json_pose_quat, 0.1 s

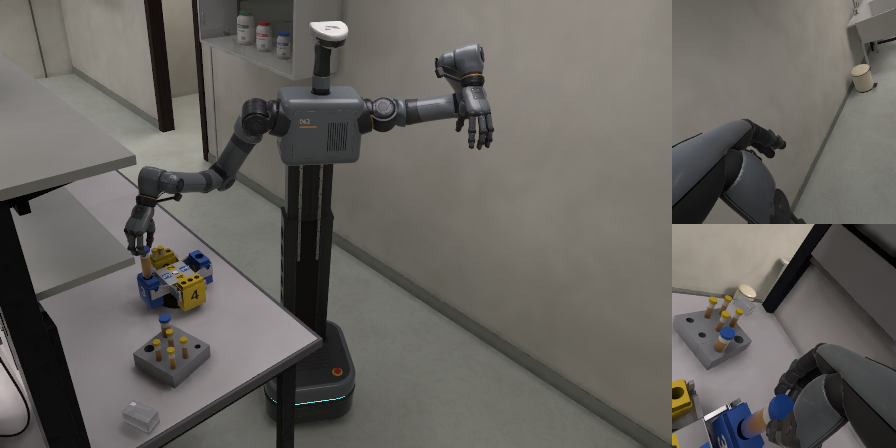R 341 -604 239, -1 -2 -100, 87 -49 0, 27, tips 16 24 123, 25 67 125, 6 68 124, -14 43 56. L 504 336 658, 0 0 -100, -100 0 0, 96, tips 17 13 122, 29 -106 123, 6 -107 125, -18 -107 121. Base. Camera 1827 -379 1238, -82 22 -53, 22 97 6
{"right": {"position": [0.341, -0.604, 0.239], "rotation": [0.006, 0.862, 0.506, -0.008], "gripper": 0.027, "thumb": [0.016, 0.024, 0.123], "index": [0.025, 0.067, 0.125], "middle": [0.006, 0.068, 0.124], "ring": [-0.014, 0.043, 0.056]}, "left": {"position": [0.504, 0.336, 0.658], "rotation": [0.000, 0.707, -0.707, 0.000], "gripper": 0.096, "thumb": [0.017, 0.013, 0.122], "index": [0.029, -0.106, 0.123], "middle": [0.006, -0.107, 0.125], "ring": [-0.018, -0.107, 0.121]}, "base": [0.000, 0.000, 0.000]}

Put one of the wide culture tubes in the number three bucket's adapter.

{"right": {"position": [0.341, -0.604, 0.214], "gripper": 0.011, "thumb": [0.017, 0.034, 0.121], "index": [0.025, 0.061, 0.124], "middle": [0.006, 0.063, 0.123], "ring": [-0.013, 0.043, 0.056]}}
